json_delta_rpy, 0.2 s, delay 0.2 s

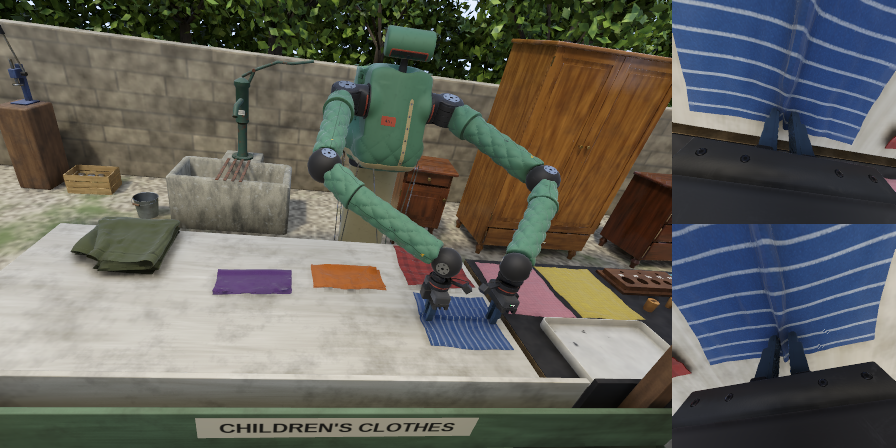R 914 9 813, 0 0 -100, 100 -2 0, 14. L 920 227 814, 0 0 -100, -100 3 0, 14. Base. Camera 1697 -454 1565, -86 14 -48, 9 99 12

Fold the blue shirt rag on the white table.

{"right": {"grip": 0.02}, "left": {"rotation": {"roll": 0.2, "pitch": 0.0, "yaw": 0.2}, "grip": 0.03}}
